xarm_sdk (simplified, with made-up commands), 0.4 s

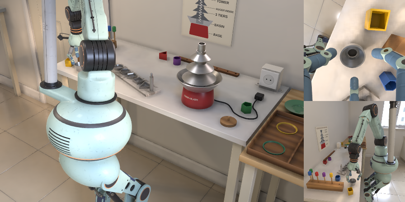R 241 413 64, 4 6 -100, 100 -1 4, 72, tips 0 -44 147, 38 22 146, -38 22 147. Base. Camera -889 -891 828, 69 51 -52, 59 -80 0
arm.set_servo_cartesian([240.9, 412.6, 64.5, 177.6, -3.5, 89.7])
arm.set_gripper_position(430)
arm.move_thumb(0.0, -44.2, 147.0)
arm.move_index(37.6, 21.7, 146.2)
arm.move_middle(-38.3, 22.0, 146.9)
base.move(0.0, 0.0, 0.0)

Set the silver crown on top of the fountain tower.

arm.set_servo_cartesian([240.0, 412.2, 35.4, 179.9, -0.3, 89.7])
arm.set_gripper_position(431)
arm.move_index(38.0, 21.8, 146.2)
arm.move_middle(-38.3, 21.9, 147.0)
